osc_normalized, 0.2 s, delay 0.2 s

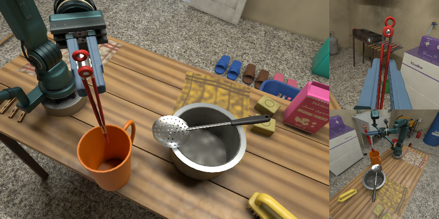R 325 -168 407, 69 -72 -9, -72 -69 2, 13. Camera 492 -322 639, -20 56 -80, 90 42 7

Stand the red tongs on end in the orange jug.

[0.000, 0.000, 0.000, 0.000, 0.000, 0.000, 0.99]
